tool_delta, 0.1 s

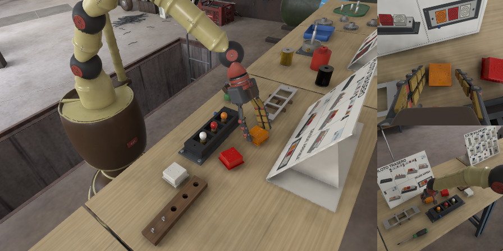R 190 589 640, 30 89 -35, -75 0 -66, 76. Base. Camera 628, -5 65 76, 100 8 0

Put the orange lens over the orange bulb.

R500499500500500500470 B500500500
